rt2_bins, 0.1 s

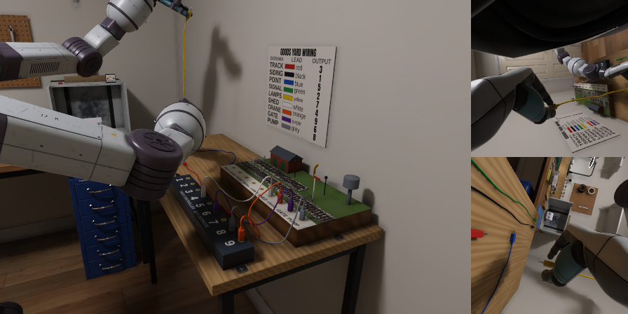R 771 402 139, 65 67 -36, -70 71 4, 18, tips 22 31 153, 23 84 155, 8 55 93. L 790 382 567, 62 -52 -58, 64 77 -1, 0, tips 22 -45 153, 24 -71 156, 9 -56 78. Base. Camera 417 -832 445, 41 85 -33, 90 -43 1

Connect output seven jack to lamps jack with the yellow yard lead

0 128 128 129 119 134 128 228 128 129 128 128 127 128 128 128 128 128 128 128 128 128 128 255 128 128 128 128 128 128 128 128 128 128 128 128
